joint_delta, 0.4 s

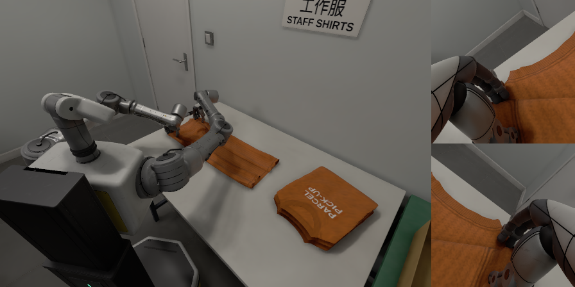R joints 69 32 -47 58 81 -63 -24, 835 -145 24, 1 1 -100, 59 81 2, 46, tips 13 19 134, 25 82 135, 6 82 135, -12 83 132. L joints 92 19 -93 90 70 -100 143, 666 -22 18, 1 1 -100, -59 -81 -2, 46, tips 14 -20 134, 25 -82 136, 6 -82 135, -12 -83 131. Torso joints 593. Base. Camera -345 -465 792, 77 14 -63, 16 -99 -2

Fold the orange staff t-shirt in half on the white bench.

R500496500493501502495501t500500500i500500500m500500500r500500500 L497499497499495505496501t500500500i500500500m500500500
